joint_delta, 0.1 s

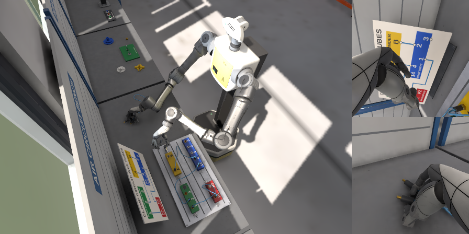R joints 37 11 -38 64 -10 -58 109, 804 -108 6, 40 37 -84, 69 -73 0, 15, tips 16 29 122, 18 72 123, 7 47 80, -11 44 71. L joints 50 46 -53 106 11 -99 30, 707 311 239, 11 70 -71, -99 15 0, 14, tips 16 -29 122, 18 -72 123, 7 -47 81, -11 -44 71. Torso joints 793. Base. Camera 853 822 1406, -23 -49 -84, -91 42 0

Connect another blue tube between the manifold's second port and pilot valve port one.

R505495499482498510505501t500500500i500499501m500500500r500500500 L500500500498501501500501t500500500i500500500m500500500r500500500 B500500500
